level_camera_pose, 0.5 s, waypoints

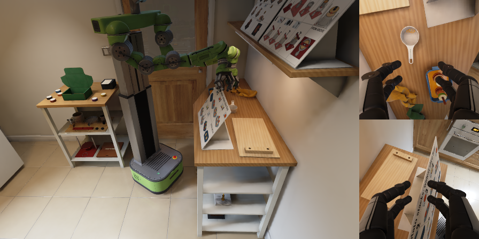R 255 505 1087, 5 81 -59, -95 -14 -27, 34, tips 18 -25 147, 18 25 147, -18 26 146, -18 -25 147. L 358 624 1386, 0 100 0, -96 0 27, 75, tips 19 46 147, 18 -45 147, -18 -45 147, -18 45 147. Base. Camera 1662, -3 55 83, 100 5 0
R564626522505581441405486473034t500500500i500500500m500500500r500500500 L589656596500600500404500527075t500500500i500500500m500500500r500500500 B500500500

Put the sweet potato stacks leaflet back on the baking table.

R548611511498581441402486484034
